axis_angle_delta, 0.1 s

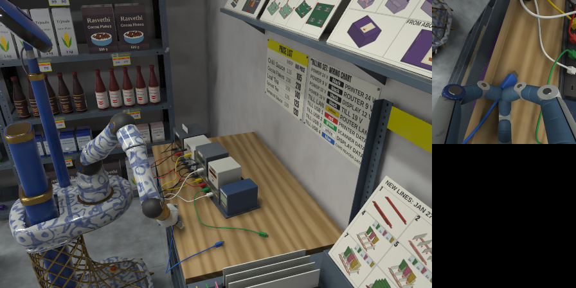R 331 -322 858, 46 48 -75, 89 -32 34, 1, tips 0 -11 133, 5 2 131, -7 5 133. Base. Camera 6 -1402 1790, 38 80 -46, 90 -44 -2

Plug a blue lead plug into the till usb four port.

position: 0.2 0.2 1.2; rotation: 0.93 0.22 0.31 0.2; gripper: 0.0; thumb: 0.0 1.0 -0.7; index: -1.1 -0.5 -0.9; middle: 1.4 -0.9 -1.2
base: 0.0 0.0 0.0
